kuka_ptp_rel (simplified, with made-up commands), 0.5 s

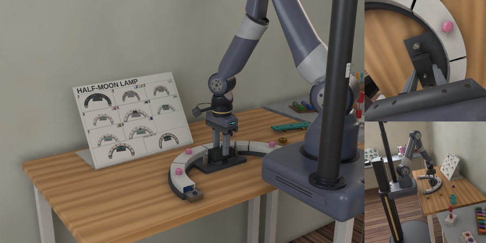R joints -26 39 112 0 28 -64, 369 148 54, 1 0 -100, 100 0 1, 38. Torso joints 581. Base. Camera -697 984 612, 80 -51 -32, -55 -84 -1

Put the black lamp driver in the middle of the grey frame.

PTP_REL {A1 0.13, A2 1.95, A3 -0.19, A4 -0.01, A5 -1.77, A6 -0.12}
GRIP(30.4)
